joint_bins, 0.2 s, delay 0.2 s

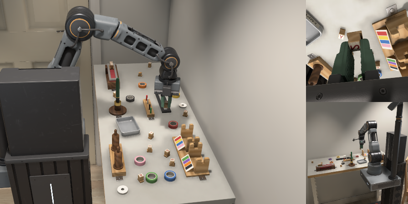R joints 91 15 104 0 60 -77, 54 -428 998, 0 -1 -100, -24 -97 1, 14. Torso joints 462. Base. Camera -1121 -161 1729, 84 -15 -52, -15 -99 5

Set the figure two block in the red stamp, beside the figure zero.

100 123 135 129 126 149 0 128 128 128 128
